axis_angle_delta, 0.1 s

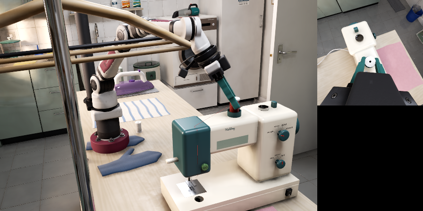R 311 -511 1220, 45 -24 -86, -46 -89 0, 28. Camera -126 -1206 1527, 27 89 -36, 95 -31 -6

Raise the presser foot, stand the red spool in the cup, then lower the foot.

position: 0.0 0.0 -0.1; rotation: 0.66 0.75 0.00 0.5; gripper: 4.6
